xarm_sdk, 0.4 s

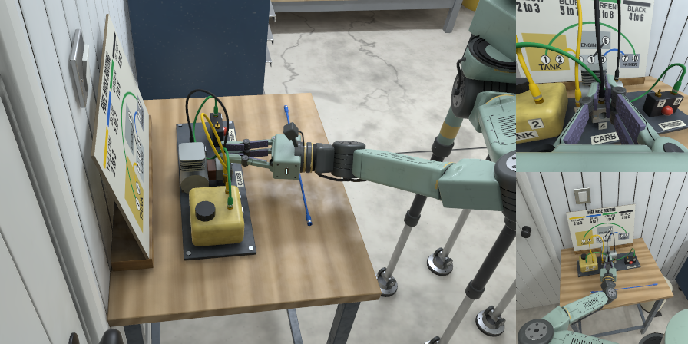R 753 -138 86, 87 -49 -6, -49 -87 2, 9. Base. Camera 1091 602 845, -34 -62 -70, -90 44 5
arm.set_servo_cartesian([753.0, -137.6, 85.6, 159.8, -86.5, -9.5])
arm.set_gripper_position(64)
base.move(0.0, 0.0, 0.0)

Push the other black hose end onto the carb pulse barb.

arm.set_servo_cartesian([753.1, -137.7, 83.7, 165.6, -85.8, -14.7])
arm.set_gripper_position(164)
